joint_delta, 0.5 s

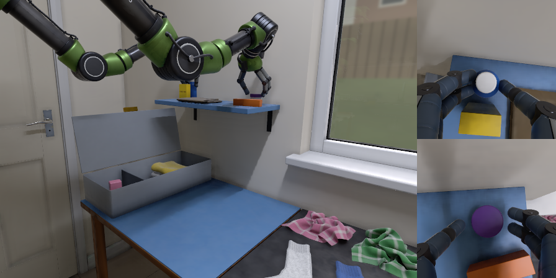R joints 8 43 73 44 -95 84, 785 -237 430, 44 1 -90, 1 -100 0, 57, tips 0 -38 146, 12 37 146, -12 36 146. L joints -3 42 77 38 -85 90, 800 113 450, 53 0 -85, 0 -100 0, 29, tips 0 24 144, 12 -22 146, -12 -23 147. Torso joints 803. Base. Camera -89 -759 467, 74 64 -22, 66 -76 1

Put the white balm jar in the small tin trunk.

R500499487499511490498t500503500i500497500m500497500 L500500500500500500485t500485495i500513496m500512497 B500500500
